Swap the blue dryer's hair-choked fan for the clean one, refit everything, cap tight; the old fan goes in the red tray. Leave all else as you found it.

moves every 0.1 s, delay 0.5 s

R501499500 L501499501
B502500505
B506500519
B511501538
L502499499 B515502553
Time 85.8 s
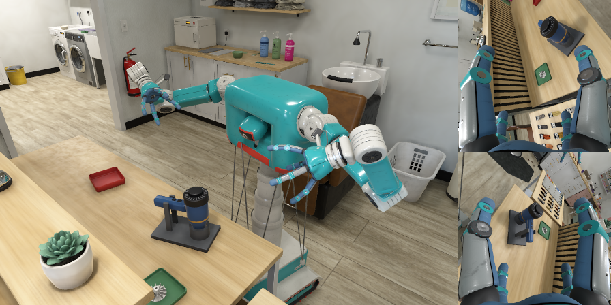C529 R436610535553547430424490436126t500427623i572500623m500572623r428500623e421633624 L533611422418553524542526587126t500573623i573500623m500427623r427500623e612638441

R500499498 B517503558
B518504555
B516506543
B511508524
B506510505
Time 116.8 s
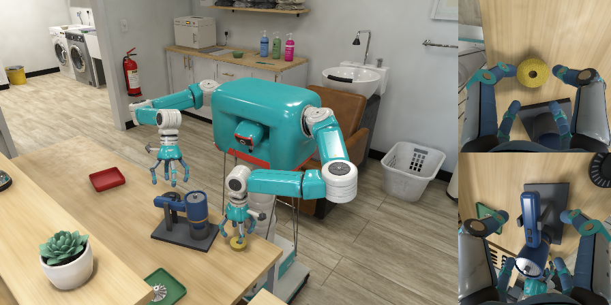C529 R448655483499593464592515536092t500447623i553500623m500553623r447500623e409623562 L505684453495600496522497402067t500540623i540500623m500460623r460500623e577621435

L468462512500500499500
L461472514504500491500
L459484515507500485500
L462494514509500482500
L470499511508500484500
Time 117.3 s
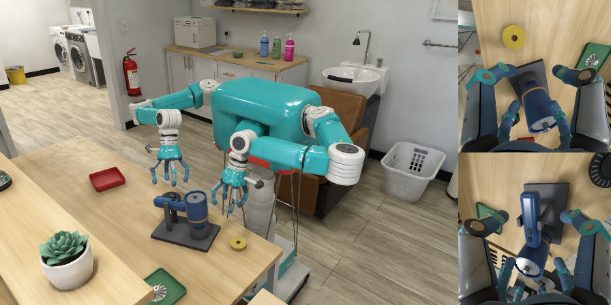C529 R448655483499593464592515536092t500447623i553500623m500553623r447500623e410623562 L495655457474595483523489403067t500540623i540500623m500460623r460500623e572608435

L479499508506500489500
L488499505503500494500
hold
hold
L501498500
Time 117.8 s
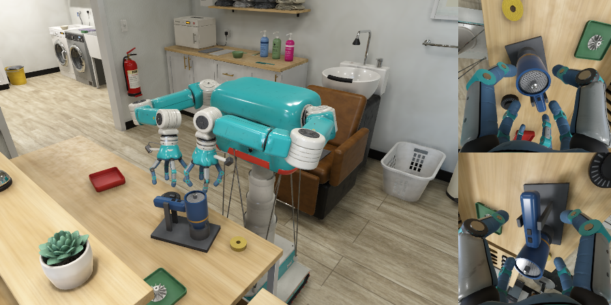C529 R448655483499593464592515536092t500447623i553500623m500553623r447500623e410623562 L475646464496600494522495402067t500540623i540500623m500460623r460500623e543603446

hold
hold
Rt500506500i495500500m500495500r505500500 L500502500t500494500i494500500m500506500r505500500
L500507500t500488500i488500500m500512500r511500500
Ri495500500m500495500r505500500 L500512500501500499500t500488500i488500500r512500500
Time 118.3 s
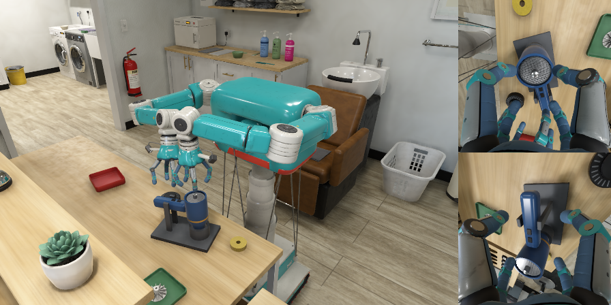C529 R448655483499593464592515536092t500447623i553500623m500553623r447500623e410623562 L470646465504600498521497402067t500540623i540500623m500460623r460500623e538603449

Ri495500500m500495500r505500500 L500514501t500488500i488500500m500512500r512500500
Rm500496500 L501515501t500490500i489500500m500511500r511500500
Rt500501500 L501514501t500498499i496500499m500504499r503500499
Ri497500500m500497500r503500500 L501512500t500494498i490500497m500509497r508500497
Rt500505500i491500499m500491499r509500499 L501510500t500499500i499500500m500501500r502500500
Rt500502500i497500500m500497500r503500500 L501507501t500497500i495500499m500504499r504500500
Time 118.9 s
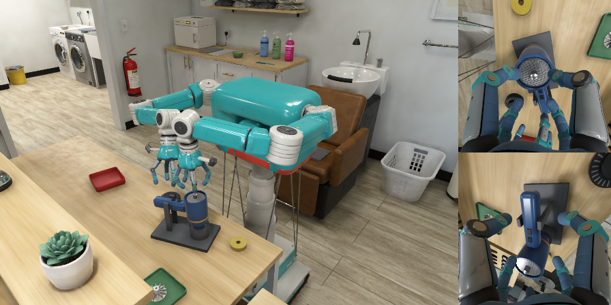C529 R448655483499593464592515536082t500453623i548500623m500548623r452500623e409623562 L470650465504600499521498402046t500529623i530500623m500470623r469500623e537606449

Ri502500500m500502500r498500500 L501505501t500495499i493500498m500507498r507500498
Lt500501501i501500501m500499501r498500501
Rm500503500 L501500501t500498499i497500499m500503499r503500499
Lt500502501i503500502m500497502r498500502
Lt500498500i498500500m500502500r502500500
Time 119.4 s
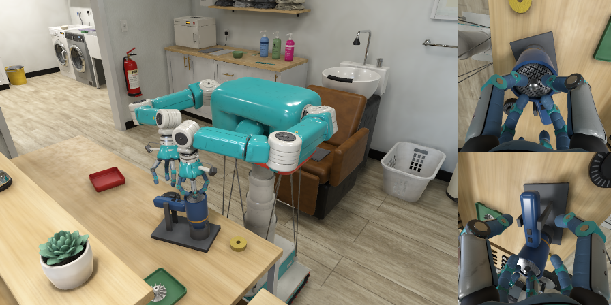C529 R448655483499593464592515536072t500455623i541500623m500541623r459500623e409623562 L470657465504600499521498402029t500521622i521500622m500479622r478500622e538609448

Lt500499501i500500501m500500501r500500501
Lt500497501i497500501m500503501r503500501
Lt500496501i497500501r503500501
Lt500496500i496500500m500504500r504500500
Lt500495500i495500500m500505500r505500500
Lt500495500i495500500m500505500r505500500
Lt500495500i495500500m500504500r505500500
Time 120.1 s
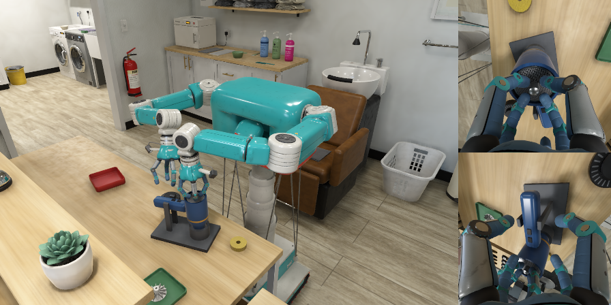C529 R448655483499593464592515536075t500456623i545500623m500544623r455500623e409623562 L470659465504600499521498402023t500519623i518500622m500482622r481500622e538610448

Lt500495500i494500500r505500500
Lt500497498i496500498m500504498r504500498
Lt500493495i488500493m500512494r511500494
Lt500488492i482500488m500519489r518500489
Lt500487492i480500487m500521488r519500488
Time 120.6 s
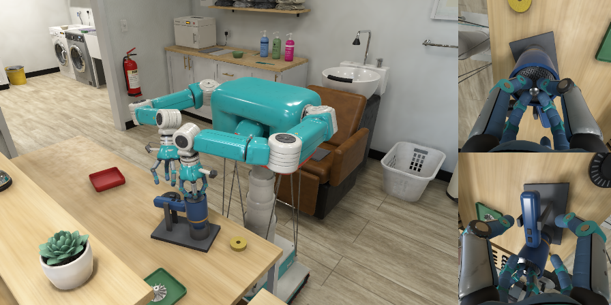C529 R448655483499593464592515536075t500456623i545500623m500544623r455500623e409623562 L470659465504600499521498402013t500513623i513500623m500486623r486500623e538610448

L501497501m500520488
L500492501
L500485500
L502476498499500501500
R501499501 L505471494497500504500
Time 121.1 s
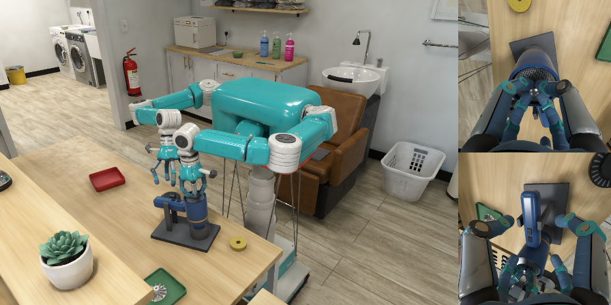C529 R448655483499593464592515536075t500456623i545500623m500544623r455500623e409623562 L470659465504600499521498402009t500510622i510500623m500488623r488500623e538610448

R500503498500499500500 L513479484493500511500
R498508495500497500500 L521491474490500518500
R497513492500496501500 L526501469490500520500
R497516491500496501500 L527509468491500518500
R498517492500497500500 L525523469495500511500
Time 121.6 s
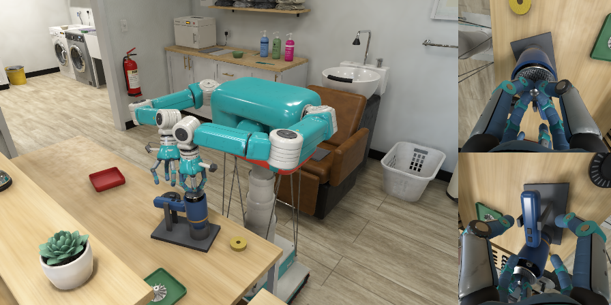C529 R448655483499593464592515536075t500456623i545500623m500544623r455500623e409623562 L471651464503600498521497402008t500510622i510500623m500488623r489500623e538607448

R499517493 L522536472500500502500
R500517493 L516545478504500494500
R501517493 L511549483507500489500
R500514495 L509550487509500487500
R500510496 L509550488509500486500
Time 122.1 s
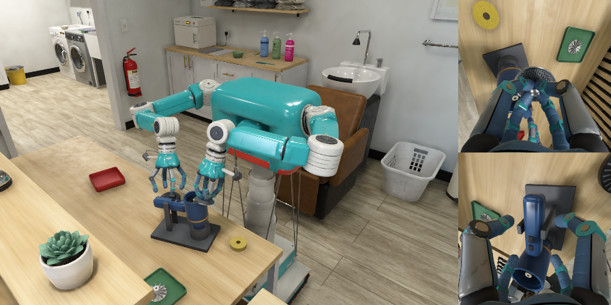C529 R446663479501593464590515541075t500456623i545500623m500544623r455500623e411627561 L484653447472594481524487404008t500510622i510500623m500488623r489500623e567608436

R501508497 L507549490508500487500
R501506498 L505545493506500490500
L504537497503500495500
R501499501 L502527500
R501499501 L501518501
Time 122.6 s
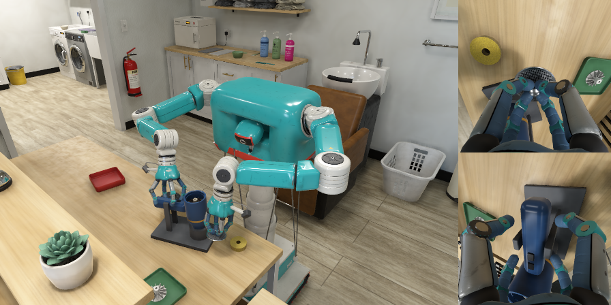C529 R446672475501593464590515542075t500456623i545500623m500544623r455500623e413631559 L491681437491599494522496403008t500510622i510500623m500488623r489500623e568621436

L500512501t500489494i482499488m500520487r519499488
L500505501
hold
hold
Rt500504500i496500500m500496500r504500500 Lt500491496i486499492m500515492r514499492
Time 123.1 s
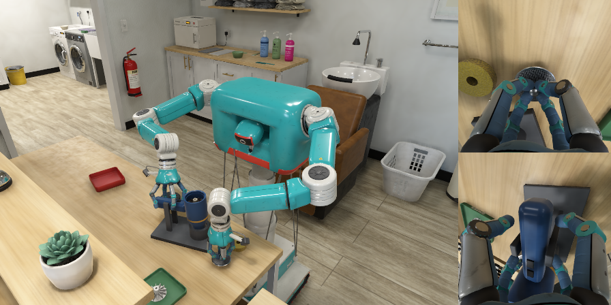C529 R446674475501593464590515541075t500456623i545500623m500544623r455500623e413632559 L493700435500600500522500402008t500510622i510500623m500488623r489500623e563631438

Rt500512500i488500500m500488500r512500500 Lt500497499i495500498m500505498r505500498
Rt500512500i488500500m500488500r512500500 Lt500501500i501500500m500499500r499500500
Rt500512500i488500500m500488500r512500500 Lt500502500i502500500m500498500r498500500
Rt500500499i497500499m500498499r502500499 Lt500503500i503500500m500497500r497500500
Rt500506497i487500496m500488496r511500496 Lt500504500i503500500m500497500r497500500
Rt500514494i475500490m500476490r522500491 Lt500504500i503500500m500497500r497500500
Rt500520493i469500487m500470487r529500488 Lt500504500i503500500r497500500
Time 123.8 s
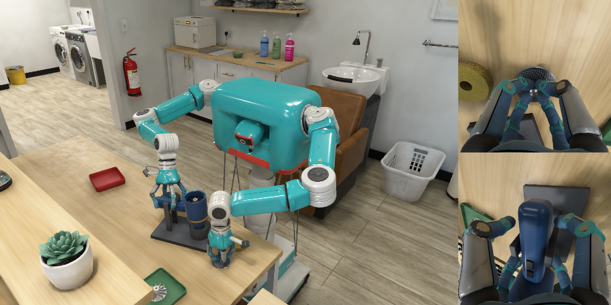C529 R446674475501593464590515541068t500460623i541500623m500541623r459500623e413632559 L493701435500600500522500402009t500510623i511500623m500488623r488500623e563632438

Rt500518493 L500498501i503500500m500497500r497500500
Rt500516494m500470487r526500489 L500488501
L500474501500500501500m500499500r499500500
R500499500 L499460503498500504500
R500500500 L497452505495500507500i501500501r500500501e512472493
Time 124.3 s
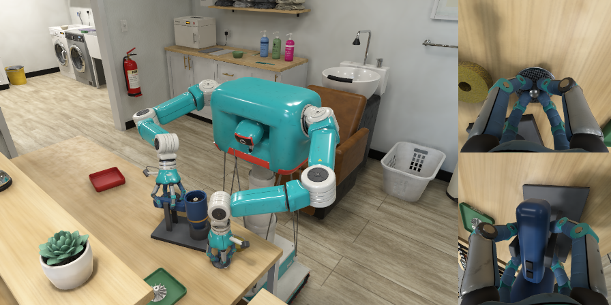C529 R447675475501593464590515542050t500469621i534500622m500533622r468500622e413632559 L493701435500600500522500402016t500514622i514500622m500485622r485500622e563632438

L495448510493500511500t500500501e512471494
L493446513491500513500t500501501m500500501
L492445514490500514500
L490448516491500513500
L486452521495500508500
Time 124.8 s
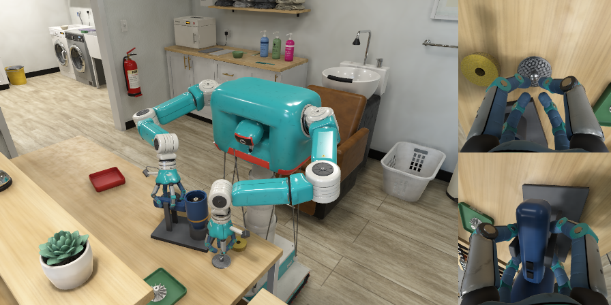C529 R447675475502593464590514542049t500470621i533500622m500533622r469500622e413633558 L492686437494600496522497402021t500516622i517500623m500483622r483500623e566623436

L482457526498500502500
L478470530503500493500
L476483531508500486500
L476492530510500482500
Ri471501487r525501489 L478497528510500482500
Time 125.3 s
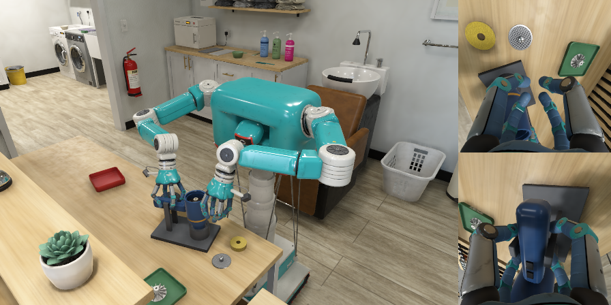C529 R447675475502593464590514542049t500470621i533500622m500533622r469500622e413633558 L485658445472594480524487404021t500517623i517500623m500482623r483500623e569610436

Ri471501487r525501489 L484499522508500486500
Ri471502487m501470486r525502489 L490499515505500491500
Ri471502487m501470486r525502489 L496499507502500495500
Ri471502487m501470486r525502489
Ri471502487m501470486r525502489 L500499500
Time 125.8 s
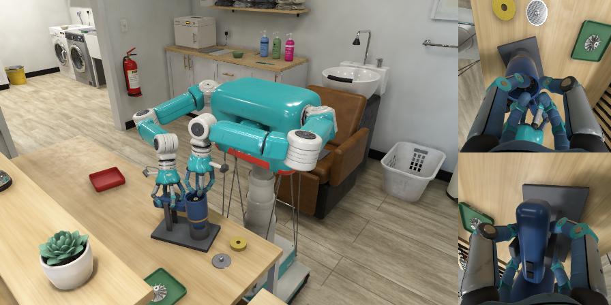C529 R447675475502593464590514542049t500470621i533500622m500533622r469500622e413633558 L474649459493599492522494403021t500517623i517500623m500482623r483500623e549605442

Ri471502487m501470486r525502489
Ri471502487m501470486r525502489 L500500501
Ri471502487m501470486r525502489 L501507502499500501500
Ri471502487m501470486r525502489 L502515503497500501500
Ri471502487m501470486r525502489 L502521502497500501500
Ri471502487m501470486r525502489 L502523502498500501500
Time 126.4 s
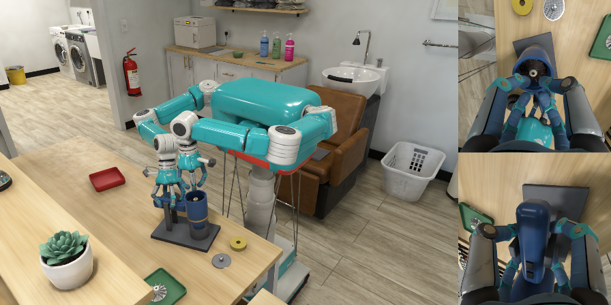C529 R447675475502593464590514542049t500470621i533500622m500533622r469500622e413633558 L470649465505600499522498402021t500517623i517500623m500482623r483500623e537604450

Ri471502487m501470486r525502489 L502520501
Ri471503487m501470486r525503489 L501514500
Ri471503487m501470486r525503489 L501510500
Ri471503487m501470486r525503489 L501509500
Rt500515495i471503487m501470486r525503489
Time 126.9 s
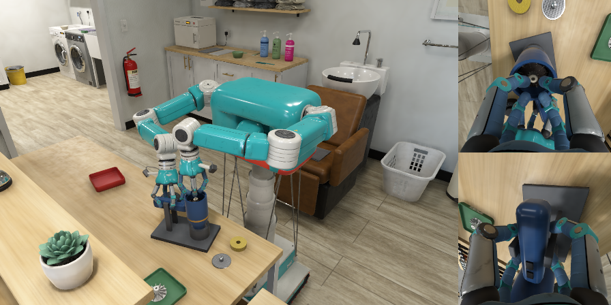C529 R447675475502593464590514542049t500470621i533500622m500533622r469500622e413633558 L470658466504600495522494403021t500517623i517500623m500482623r483500623e537608449

Ri471503487m501470486r525503489 L502509500
Ri471503487m501470486r525503489 Lr498500501
Ri471503487m501470486r525503489 Li501500500r497500501
Ri471503487m502470486r525503489 Lt500495500i496500500m500503500r502500501
Ri471503487m502470486r525503489 Li495500500m500504500r503500501
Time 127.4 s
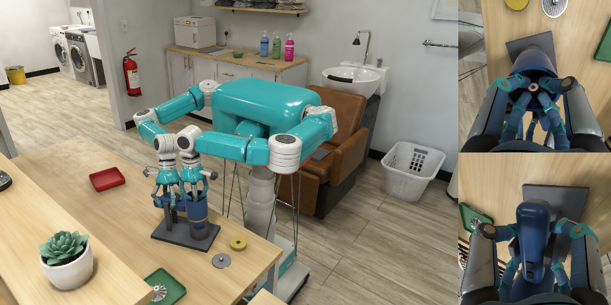C529 R447675475502593464590514542049t500470621i533500622m500533622r469500622e413633558 L470662466502600494522494403020t500517623i517500623m500484623r484500622e538611448

Ri471503487m502470486r525503489 Lt500494500m500504500
Ri471503487m502470486r525503489 Lt500494500i502500500m500498501r502500501
Ri471503487m502470486r525503489 Lt500493496i491500495m500508496r507500496
Ri471503487m502470486r525503489 Lt500480486i471500479m500527480r526500480
Ri471503487m502470486r525503489 Lt500470473i459500461m500539461r538500461
Ri471503487m502470486r525504489 Lt500467469i457500453m500541454r539500455
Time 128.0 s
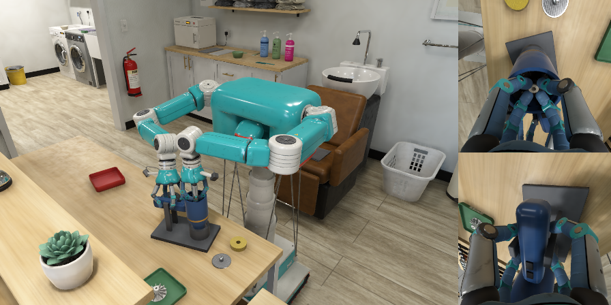C529 R447675475502593464590514542049t500470621i533500622m500533622r469500622e413633558 L471663466502600495522494403012t500513624i513500623m500488623r489500622e538611448

Ri471504487m502470486r525504489 Lt500473475i460500458m500538460r537500460
Ri471504487m502470486r525504489 Lt500472474i460500457m500539458r538500458
Ri471504487m502470486r525504489 L501505499i459500456m500539457r538500457
Ri471504487m502470486r525504489 L501501500
Ri471504487m502469486r525504489 L500495500
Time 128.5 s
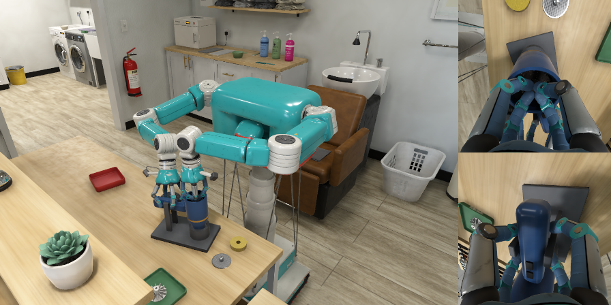C529 R447675475502593464590514542049t500470621i533500622m500533622r469500622e413633558 L471662466503600495522494403003t500507620i511500621m500490621r492500620e538611448

Ri471504487m502470486r525504489 L500489500
Ri471504486m502470486r525504489 L500484501
Ri470504486m502470486r525504489 L500480501
Ri470504486m502470486r525504489 L500477501
Ri470504486m502469485r525504489 L500477502t500474476i461500458m500537460r537500460
Ri470504486m502469485r525504489 L499479502t500478482i466500468m500533469r532500470
Ri470504486m502470486r525504489 L500486501t500480484i468500471m500531473r530500473
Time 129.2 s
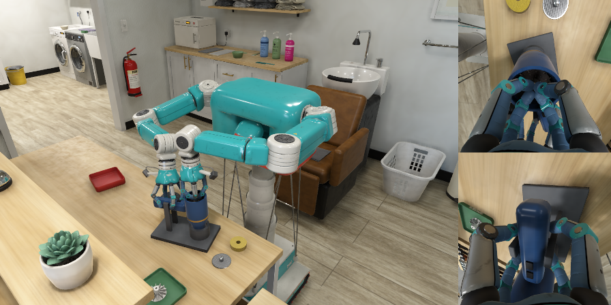C529 R447675475502593465590514542049t500470621i533500622m500533622r469500622e413633558 L471661466504600495522494403003t500507620i510500622m500491621r492500621e538610448

Rt500514495i470504486m502470486r525504489
Ri470504486m502469485r525504489
Ri470504486m502470486r525504489
Ri470504487m502470486r525504490
Ri470504487m502469486r525504490
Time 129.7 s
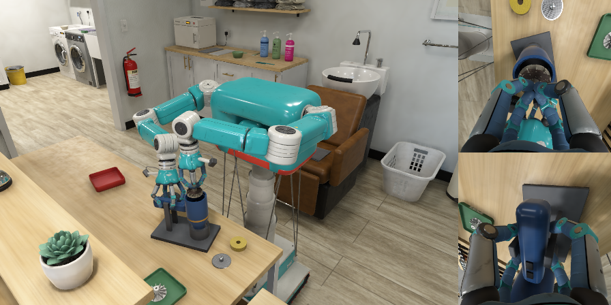C529 R447675475502593464590514542049t500470621i533500622m500533622r469500622e413633558 L470649466504600495522494403003t500507620i510500622m500491621r492500621e537604450

Rt500507498i484502495m501483495r513502496 L503498496499500502500
Rt500501500i499500500m500499500r501500500 L507496488496500507500
Rt500499500i502500500m500502500r499500500 L511494479494500513500
Rt500498500i503500500m500503500r498500500 L515493472492500517500
Rt500496500i503500500m500504500r497500500 L518493466491500519500
Rt500491500i508500500m500508500r491500500 L520492462490501519500
Rt500488501i511500500m500511500r487500500 L521491458491501515500
Ri511500501m500508501r490500501 L522492455492500510500
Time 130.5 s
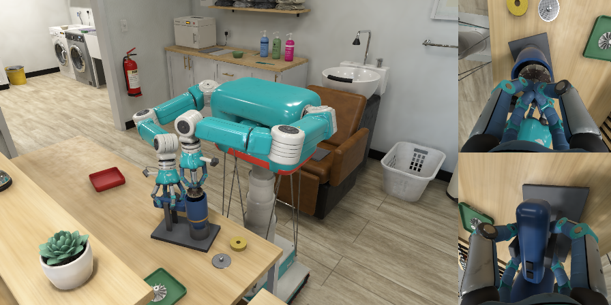C529 R446675475502593464590514542051t500469622i534500623m500533622r468500622e413633558 L472648463496599491522492403003t500507620i510500622m500491621r492500621e544603445

R500492504i505500501 L521493455494499504500
R500480508t500498501 L520494457497499499500
R499468512i499500500 L517495463498499496500
R499461515 L513496474498499496500
R489460515499498503500i499500500 L508497485
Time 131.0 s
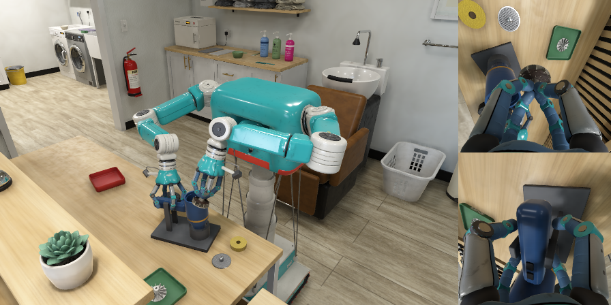C529 R446675474501593464590515541071t500458622i543500623m500543622r458500622e413633558 L482645441466590474525482405003t500507620i510500622m500491621r492500621e571604436

R472464514499496507500 L504498494
R460468511500495510500
R454472509500495512500
R452473509500494513500
R452473509500494513500
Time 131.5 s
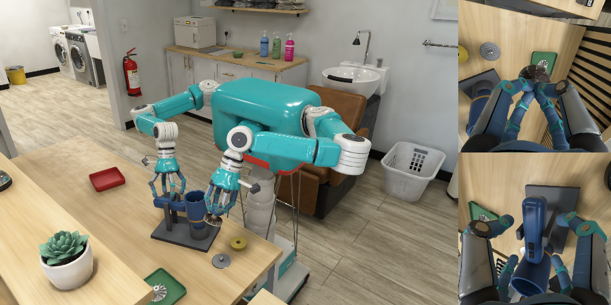C529 R446663479501593463590515541077t500455623i547500623m500546623r455500623e410627561 L491643423469590469526476406003t500507620i510500622m500491621r492500621e579604435

R459477508500495511500
R470483506500497508500
R482489503500498505500
R493495501
R499498501
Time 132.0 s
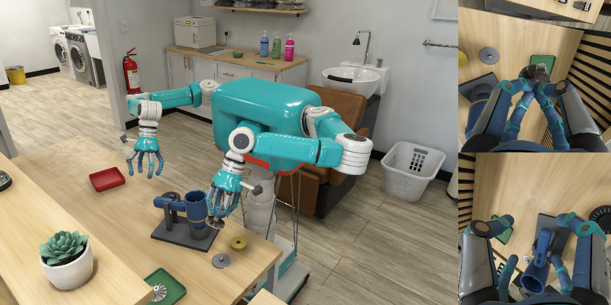C529 R421645485485591461579534550077t500455623i546500623m500546623r455500623e404613572 L492642421469590468526476407003t500507620i510500622m500491621r492500621e580604435

hold
hold
B500500498
B500500493
B499500485
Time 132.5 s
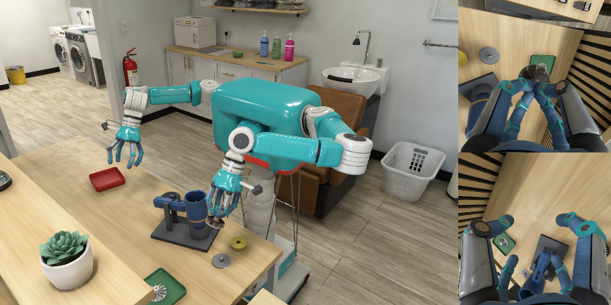C529 R409639486477589460573542554077t500455623i546500623m500546623r455500623e403611575 L492642421469590468526476407003t500507620i510500622m500491621r492500621e580604435

B498500476
R501498502 L500498502 B498499469
B498498463
L499499500 B498497456
R500499501 B497495449
L500498501 B497493444
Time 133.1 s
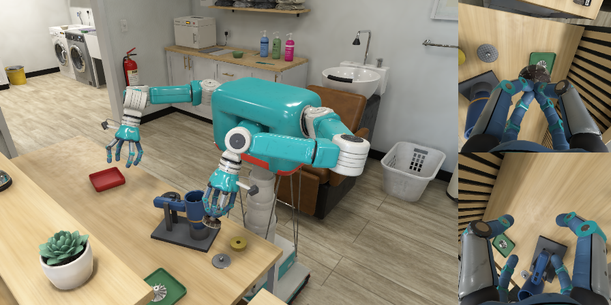C529 R407639490476589461574542552077t500455623i546500623m500546623r455500623e403611578 L488643422468590469524476406003t500507620i510500622m500491621r492500621e578604434

B496491438
R499499501500501500500 L499499501 B496489433
B496487425
B497485420
B497482417
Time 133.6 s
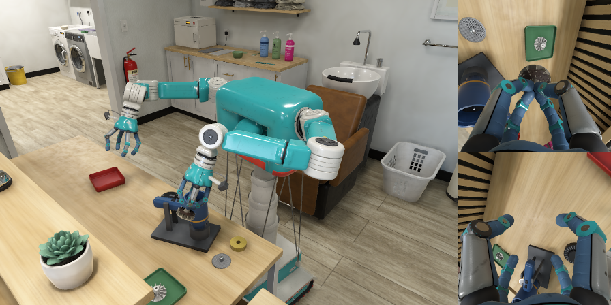C529 R398638514470589466582542537077t500455623i546500623m500546623r455500623e410611602 L466642433463590475506476403003t500507620i510500622m500491621r492500621e554604428

L500499501500501500500 B498480415
R501499500 B499477411
B499474412
B499472417
R501498499 B499469419
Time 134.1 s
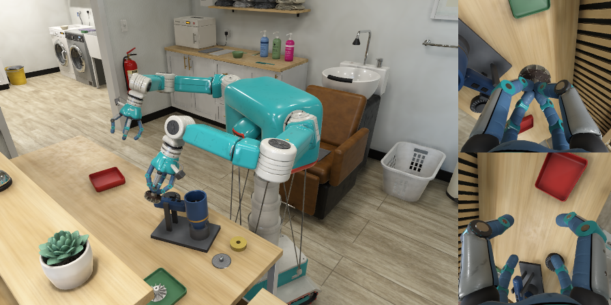C529 R393638547462589474589542517077t500455623i546500623m500546623r455500623e423611626 L440642452459590484484476404003t500507620i510500622m500491621r492500621e529604427

B499466424
B499463428
B499460432
B498457438
B498454445
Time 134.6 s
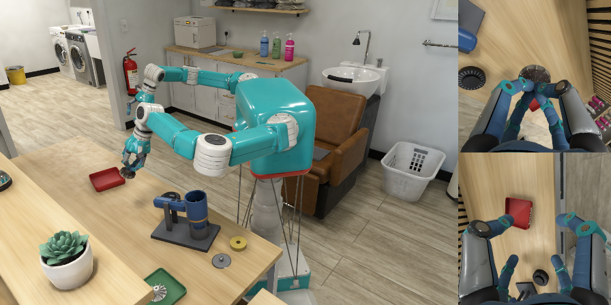C529 R398638596456589489589543485077t500455623i546500623m500546623r455500623e457611663 L409642491456590500451476416003t500507620i510500622m500491621r492500621e480604438

B498452442
B498450447
B498447461
L500499497500499500500 B498445468
R501497498 B497443473
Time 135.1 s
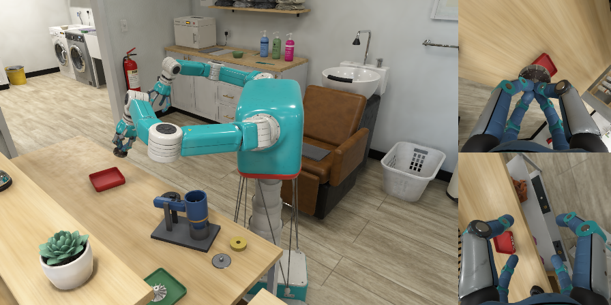C529 R409639627454589499583542464077t500455623i546500623m500546623r455500623e480611677 L395642523457590511432476430003t500507620i510500622m500491621r492500621e454604453

B497441484
B497440483
B497440485
B497438500
R499499498500499500500 L500499498
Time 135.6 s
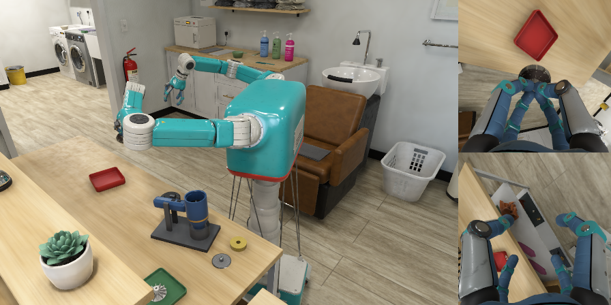C529 R425638652455589510573543447077t500455623i546500623m500546623r455500623e506611686 L389642553460590519419476446003t500507620i510500622m500491621r492500621e431604473

hold
hold
hold
hold
hold
